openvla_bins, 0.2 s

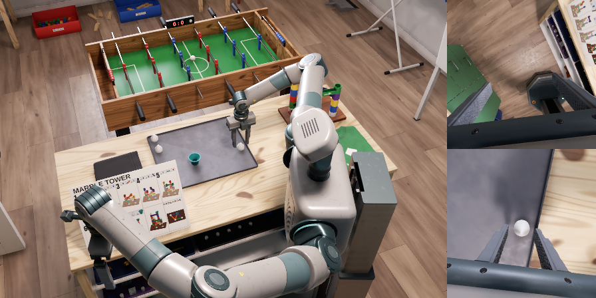R 82 -30 2203, 2 70 72, 94 -26 23, 54. L -296 308 1255, 2 70 72, 3 -72 70, 128. Base. Camera 1610, -2 -70 -72

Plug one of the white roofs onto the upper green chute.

128 134 135 128 128 128 108 128 128 128 128 128 128 255 128 128 128
